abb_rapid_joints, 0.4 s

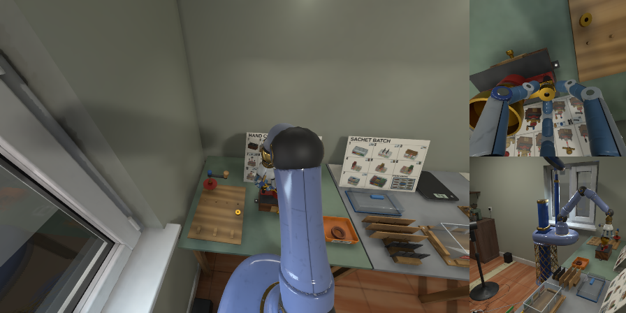R joints -13 31 -16 103 11 48 -45, 523 3 143, 0 0 -100, 80 60 0, 30, tips 0 -23 146, 20 11 146, -20 11 147. Torso joints 531. Base. Head 0 42. Camera 24 149 783, 74 0 -67, 0 -100 0
MoveAbsJ [-12.9,30.7,-16.0,102.5,10.8,48.2,-44.9], vmax, fine, tool0;
g_MoveTo 30.1;
Set_thumb [0.0,-23.3,146.4];
Set_index [20.0,11.5,146.4];
Set_middle [-19.9,11.2,146.5];
Set_torso [531.3];
Set_base [0.0,0.0,0.0];
Set_head [0.0,41.9];

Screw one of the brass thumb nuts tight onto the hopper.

MoveAbsJ [-10.7,30.8,-13.4,102.0,9.1,48.8,-53.9], vmax, fine, tool0;
g_MoveTo 31.7;
Set_thumb [0.0,-23.9,146.2];
Set_index [19.8,11.6,146.5];
Set_middle [-20.9,12.2,146.5];
Set_base [-0.2,0.1,0.0];
Set_head [-0.1,41.8];
